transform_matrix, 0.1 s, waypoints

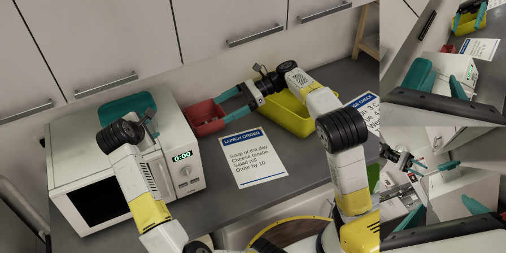R 541 88 339, 10 96 -28, 99 -13 -10, 110. L 495 348 413, 66 -37 -66, -74 -18 -64, 40. Camera -303 395 1155, 70 -15 -70, -34 -93 -15
right matrix: 0.131 0.987 0.096 0.541 0.263 -0.128 0.956 0.088 0.956 -0.100 -0.276 0.339; gripper: 0.110
left matrix: -0.123 -0.744 0.657 0.495 -0.911 -0.178 -0.372 0.348 0.393 -0.644 -0.656 0.413; gripper: 0.040

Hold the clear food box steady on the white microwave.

right matrix: 0.051 0.998 0.041 0.573 0.291 -0.054 0.955 0.179 0.955 -0.037 -0.293 0.338
left matrix: -0.074 -0.709 0.701 0.518 -0.974 -0.101 -0.205 0.364 0.216 -0.698 -0.683 0.423
